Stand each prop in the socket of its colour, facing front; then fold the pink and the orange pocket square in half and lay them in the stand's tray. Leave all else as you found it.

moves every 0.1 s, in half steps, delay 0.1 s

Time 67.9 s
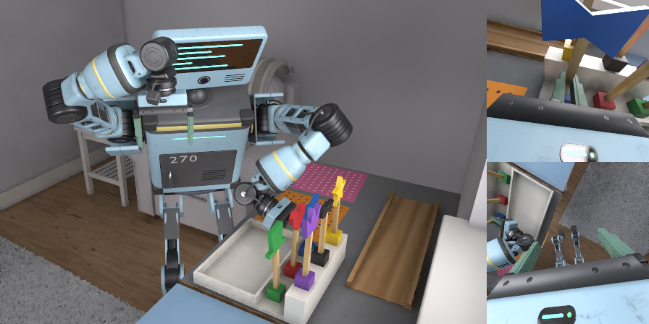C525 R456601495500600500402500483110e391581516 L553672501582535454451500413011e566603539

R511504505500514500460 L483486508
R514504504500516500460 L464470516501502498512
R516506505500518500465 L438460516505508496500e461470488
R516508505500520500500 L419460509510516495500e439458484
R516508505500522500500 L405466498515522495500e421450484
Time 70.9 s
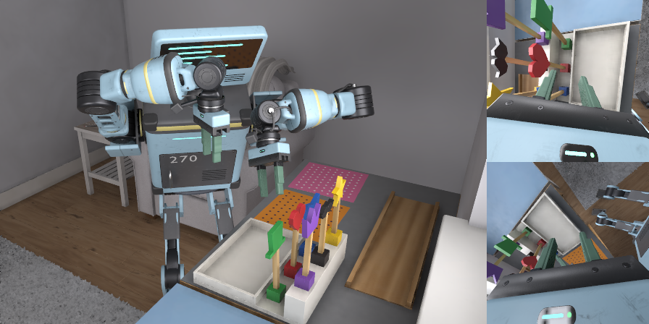C525 R484614503500600500453500588044e412576518 L526636498506584446434544561044e590594565

R517508506500522500500e515492509 L527482502520530491500
R517508506500524500500 L528480503520528494500
R517506506498524499500 L528478503520528494500
R518508504498522499500 L529478502520530494500
R518508504500522500500 L529480502521530492500
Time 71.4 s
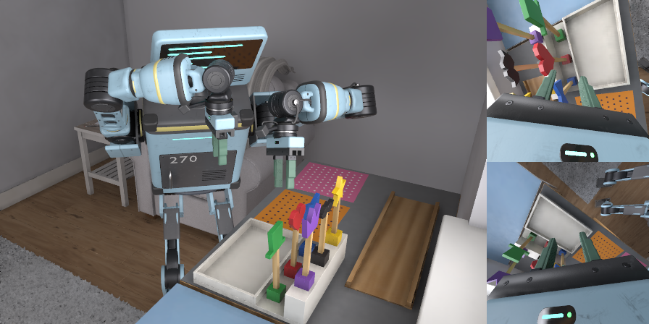C525 R490616505500600500475500597044e416575520 L534630499497593464460532586044e592595568

R518508504500522500500 L529480502521530492500
R517508506500522500500 L528480503520530494500e493490496
R517508506500524500500 L530480504520530494500
R517508506500522500500e516506501 L530478504520530491500
R516508505500520500500e516514493 L530478504521530492500
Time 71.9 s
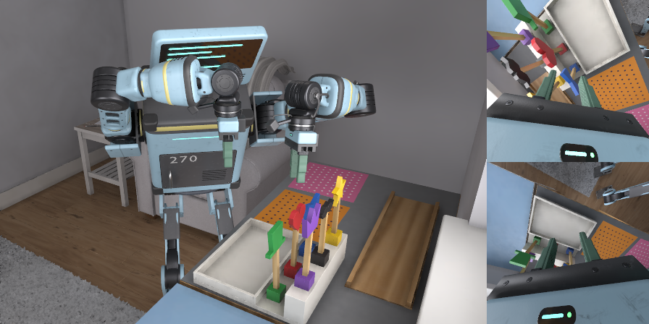C525 R494618506500600500495500600044e420575521 L541625500496598482485517597044e590593566

R514506504500518500500e513512494 L528478503520530494500
R512504503500516500500e512504500 L527480502518528494500e485484491
R510506504500514500500 L524484503515520495500e486486492
R508504502500510500500 L518488502510514495500e490490494
R506502501500506500500 L509494501507508497500
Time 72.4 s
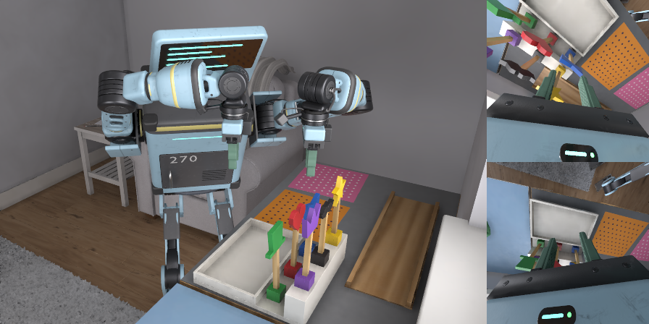C525 R498619507500600500511500599044e423576521 L549620501499600499510501600044e586590563

hold
L500500500500500500500
hold
hold
B500499504
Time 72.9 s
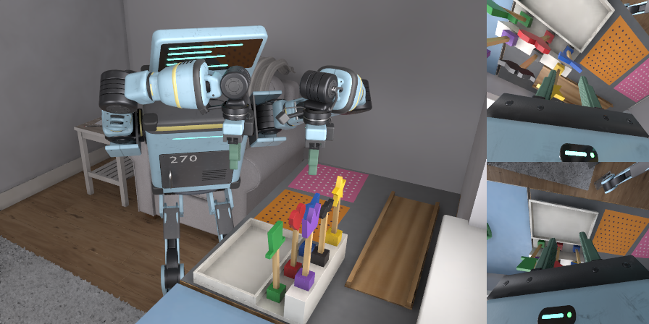C525 R498620507500600500512500599044e424576521 L549619501500600501512499599044e586590563

B499499512
B499498521
B499497529
B498496537
B497496545
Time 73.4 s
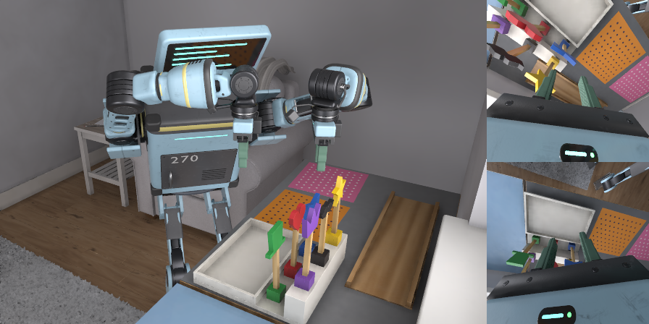C525 R508620512500600500502500600044e431576519 L559620511500600501502499600044e589590575

B497495551
B497494558
B497494564
R498500499 B497493569
B497493572
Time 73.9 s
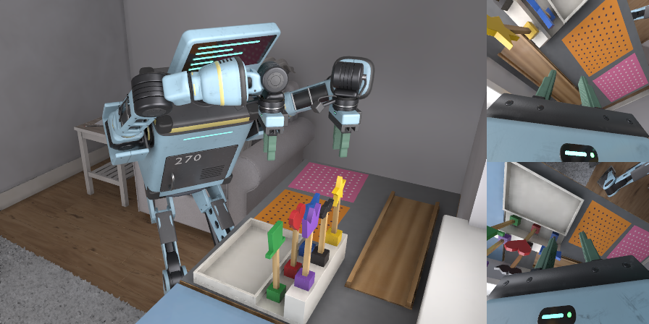C525 R526620525500600500481500598044e451576515 L576620535500600501481499598044e592590606

B496493576
B496492579
B496492581
B496492581
B496492581
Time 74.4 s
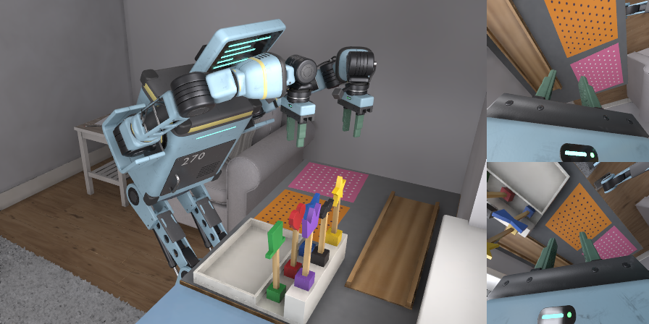C525 R545620550500600500452500588044e477576518 L591620575499600500452499588044e585590647

B496492580
B496492578
B496492575
B497493571
B497494567
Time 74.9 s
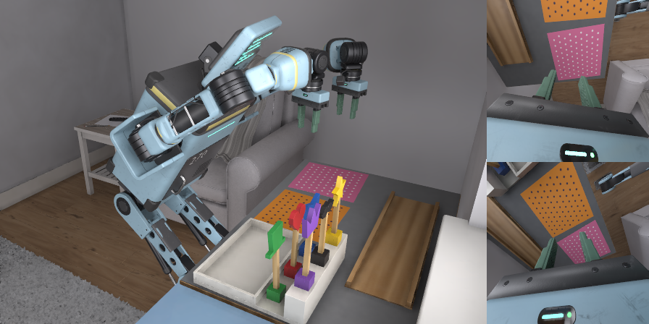C525 R557620578500600500429500570044e500576528 L593619615499600500429500570044e566590682

B497494562
B497494556
B497495549
B498496542
B498497534
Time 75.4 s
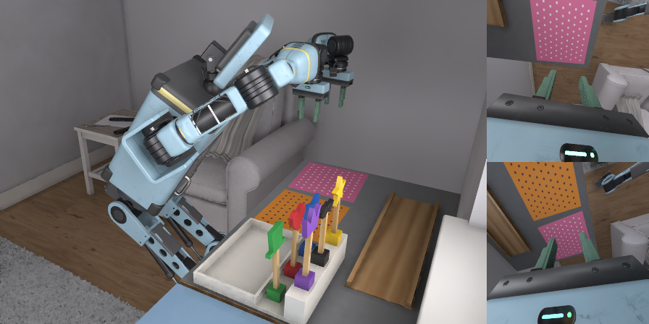C525 R559620600500600500416500554044e515576539 L587619643499600500416500554044e548590703

B499498526
B499498518
B499499510
hold
hold
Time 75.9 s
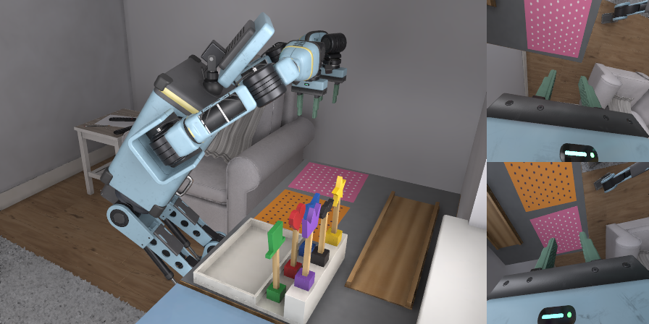C525 R559620606500600500413500549044e518576543 L584619651499600500413499549044e541590709

hold
hold
hold
R507520497 L497522505
R515544495 L495548509500498500500
R524568491500498500500 L495574511500496500500
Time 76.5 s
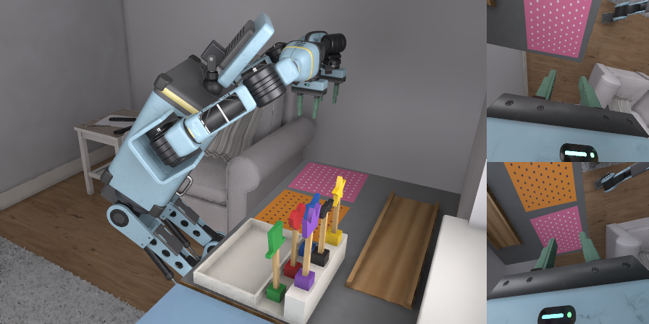C525 R561624605500600500413500549044e520578542 L584625652499600500413499548044e541592711

R529582492 L499592509e500538526
R532590489500498500500 L510600504500498500500e504536517
R532594489 L521598496498498499500e511538505
R531594488501498498500 L532594487498498499500e522540488
R531592488501496498500 L543590480e528536473
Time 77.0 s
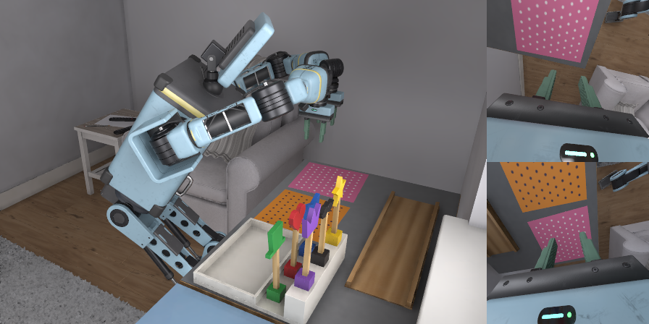C525 R569646603500600500412500548044e526590539 L587648652500600500411500546044e544603714

R531590488 L549584474e529530464
R530584490500498500500 L549576474
R523566493 L540558480
R517544496 L527540486
R507522497 L511520493
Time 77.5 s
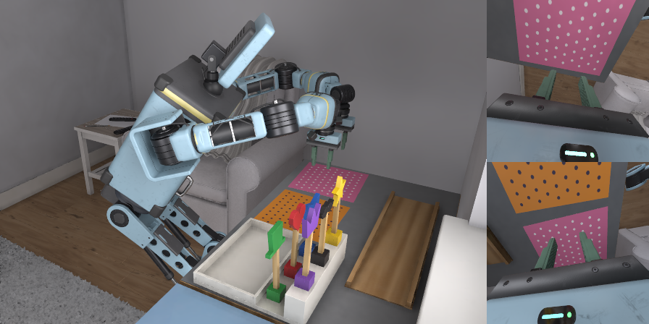C525 R576668600500600500411500546044e530602540 L599668646500600500411500546044e550611705

R501506498 L504506498
hold
L500500500500498500500
hold
hold
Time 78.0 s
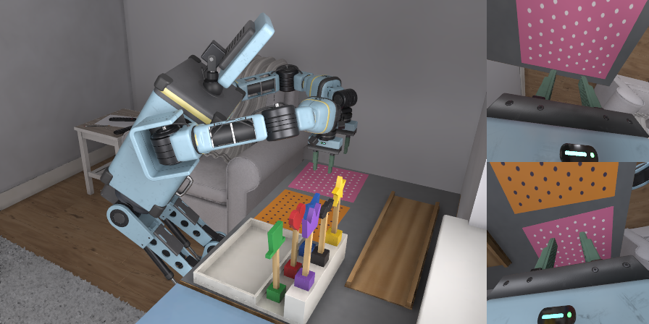C525 R576670600500600500411500546044e530602540 L600670645500600500411500545044e551611704

R503522499 L501520503
R504546500502498501500 L502544504
R504568500 L504568505
R506578499e507536504 L506576506e502526501
R503568499 L502566504
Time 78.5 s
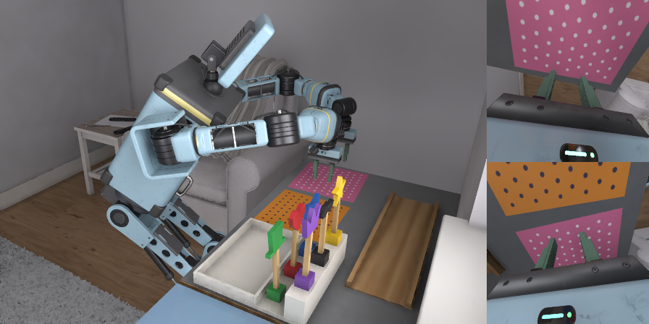C525 R577683599499600500411499545044e532610541 L601683647500600500411500545044e551617704

R500548500 L499546502
R497534501501500498500 L497536501
R500526500 L500524500
L500514500
R500510500
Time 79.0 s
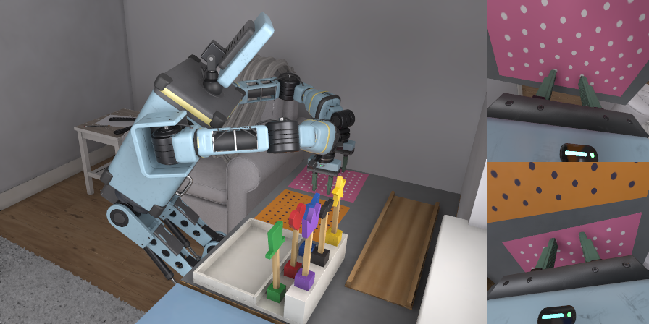C525 R577691599501600501411500545043e533614541 L601691647501600500411501545044e552620704

hold
hold
R500510500499500502490 L500510500500500500490
R500512500499500502490 L500510500500500500490
R500510500502498501490 L501510498500500500490
R501510498502498501490 L503510499500500500490
